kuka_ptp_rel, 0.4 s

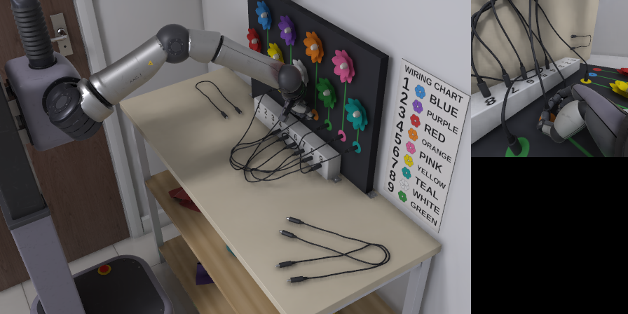R joints 121 5 -22 64 -119 49 19, 659 -271 122, 60 -30 -74, 0 93 -37, 2, tips 16 28 91, 16 47 92, 6 38 53, -8 36 47. Torso joints 724. Base. Camera -122 -1325 1013, 36 70 -62, 87 -50 -6

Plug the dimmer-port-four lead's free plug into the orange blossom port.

PTP_REL {A1 -1.79, A2 0.18, A3 -0.33, A4 -2.99, A5 -0.21, A6 0.81, A7 1.39}
GRIP(0.0)
